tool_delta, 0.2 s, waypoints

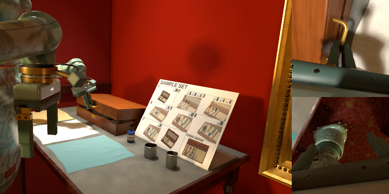R -209 191 466, 0 100 0, 1 0 -100, 110. L -278 294 1198, 26 94 22, -71 33 -61, 8. Base. Camera 1200, 1 19 98, 100 -5 0

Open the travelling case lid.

R499500500500500500500 L501486475502501501498 B500500500
